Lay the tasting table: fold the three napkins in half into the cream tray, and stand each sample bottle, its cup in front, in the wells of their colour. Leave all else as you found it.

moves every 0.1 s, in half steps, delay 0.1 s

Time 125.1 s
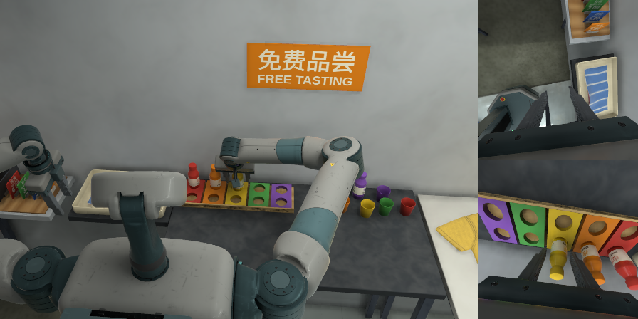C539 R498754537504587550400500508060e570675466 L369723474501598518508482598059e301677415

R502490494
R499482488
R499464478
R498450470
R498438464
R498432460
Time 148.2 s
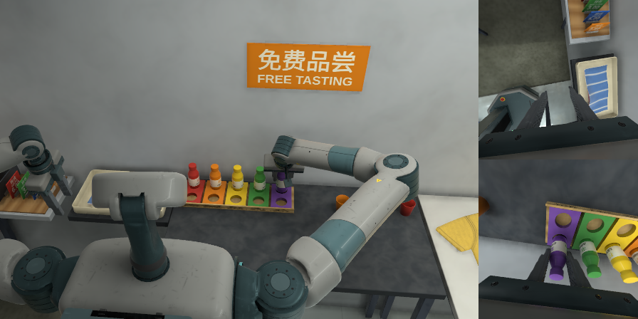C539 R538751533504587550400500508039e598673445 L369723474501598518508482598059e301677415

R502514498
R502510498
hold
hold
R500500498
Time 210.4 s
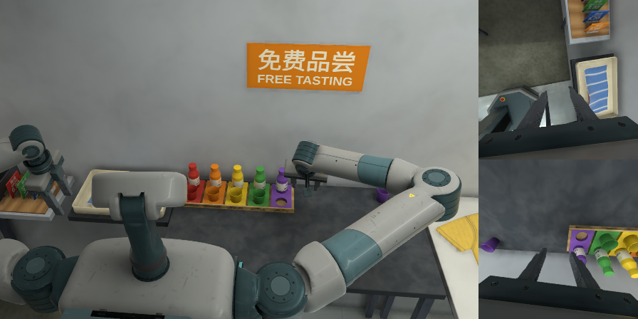C539 R557740511511587549402500521059e614667423 L369723474501598518508482598059e301677415

R638496504500514500500
R640496504502514500500
R640496502502512498500
R640498502502512498500e521514449
R638496502500514498500e517508455
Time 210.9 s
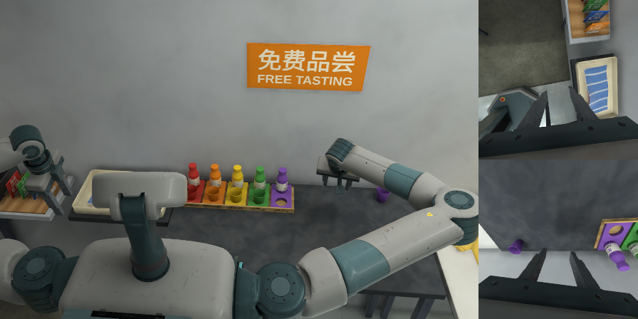C539 R584740512514587548405500530059e621671410 L369723474501598518508482598059e301677415

R638496504500514500500e514506461
R638500502500514500500
R635504506500514500500
R619516511502512498500
R599528518502510498500
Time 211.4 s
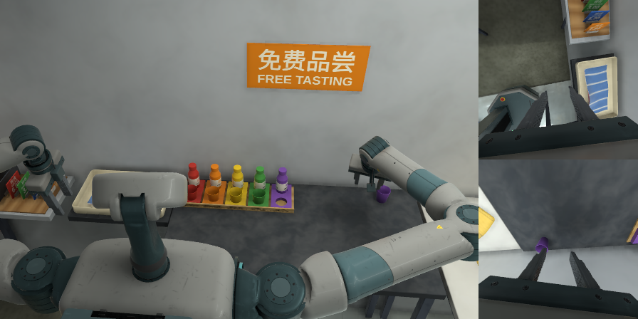C539 R613740514519587546408500539059e624673401 L369723474501598518508482598059e301677415

R571542524
R550550527
R532554528
R522554529
R513546523
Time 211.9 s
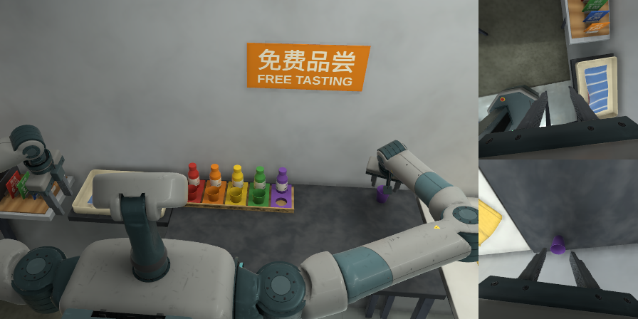C539 R624748518521587546409500542059e623676404 L370723474501598518508482598059e301677415

R509534518
hold
hold
R500502500500500500500
hold
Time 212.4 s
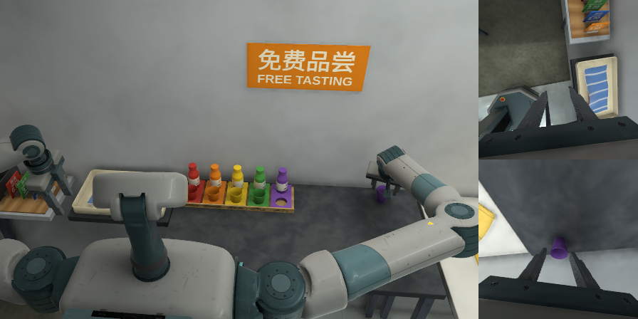C539 R626754522521586546409500542059e622678408 L370723474501598518508482598059e301677415

hold
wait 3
R498496498
R496496498
hold
hold
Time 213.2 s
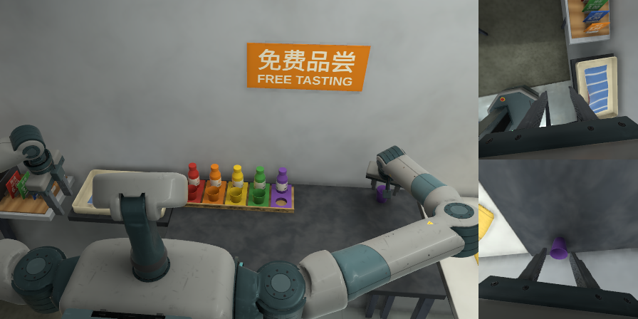C539 R626754522521587545409500542059e622678408 L370723474501598518508482598059e301677415

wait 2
R500500500
R500504502e496496508
R502508504e495494512
R504512506e493496518
R504516508e493502518
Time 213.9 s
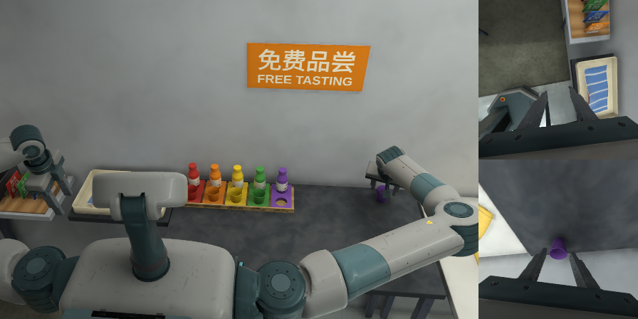C539 R626755523521587546409500542059e621677409 L370723474501598518508482598059e301677415

R504516508
R504514506
R504512504
R502506502
hold
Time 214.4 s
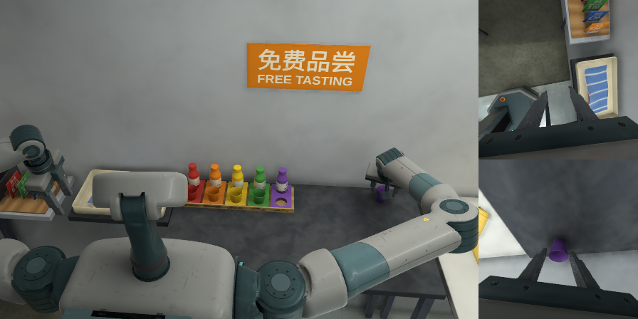C539 R627758524521587545409500542059e621678411 L370723474501598518508482598059e301677415

hold
R500498498500500500497
R500498498500500500496
R500498498500500500497
hold
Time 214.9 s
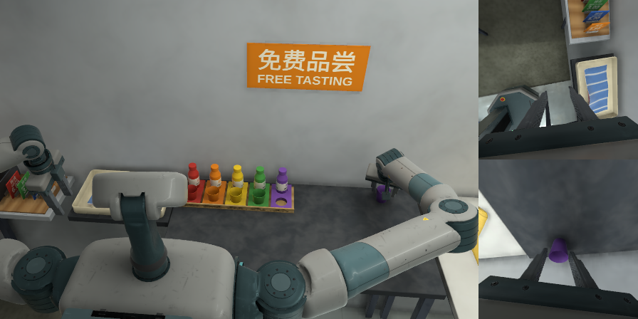C539 R627759524521587545409500542055e621678411 L370723474501598518508482598059e301677415

R498498498500500500497
hold
R498498498500500500497
hold
R500498498500500500497
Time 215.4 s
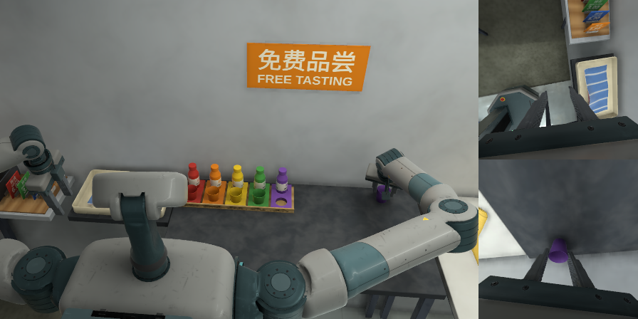C539 R627759524521587545409500542047e621678412 L369723474501598518508482598059e301677415

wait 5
R500492498
R500484498
R500468500
R498452498
R496438498
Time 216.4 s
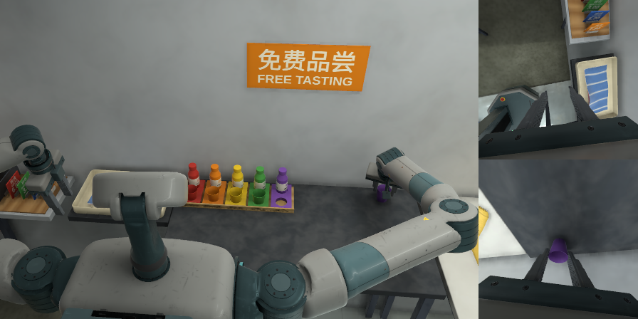C539 R627757524521587545409500542046e621677411 L370723474501598518508482598059e301677415

R490428497
R470430494500498500500
R443436489500496500500
R415454485500492500500
R393470482500490500500
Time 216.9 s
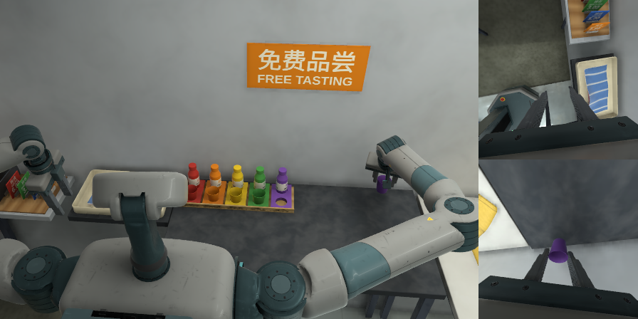C539 R624746524520587546409500541046e621674409 L370723474501598518508482598059e301677415

R381486479500490500500e495486510
R375494479500490500500
R371496479500490500500
R371498479500490500500
R371498477500490500500
